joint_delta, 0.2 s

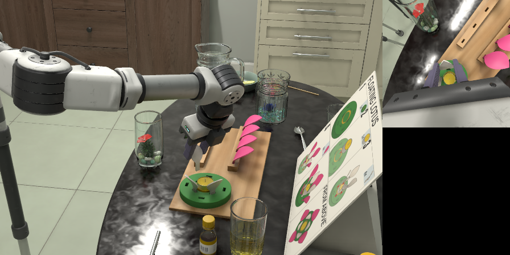R joints 26 90 -102 86 -63 81 82, 699 205 99, -39 19 -90, 45 89 0, 33. Torso joints 639. Camera 1177 -743 742, -40 78 -48, 89 46 0

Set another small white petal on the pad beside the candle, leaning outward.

R509492492499495481521499
